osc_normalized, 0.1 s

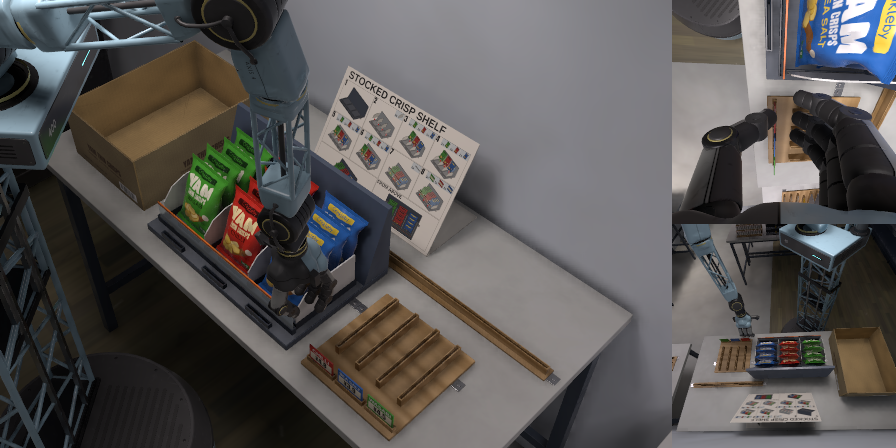R 579 -45 134, 6 8 -99, 67 74 10, 19, tips 0 -22 176, 30 20 178, 0 21 179, -30 20 178. Base. Camera 718 -1113 1472, -5 69 -72, 100 7 0

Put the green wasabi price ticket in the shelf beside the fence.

[0.119, -0.111, -0.008, 0.000, 0.000, 0.000, 0.74, 0.000, 0.000, 0.000, 0.000, 0.000, 0.000, 0.000, 0.000, 0.000, 0.000, 0.000, 0.000, 0.000, 0.000, 0.000]
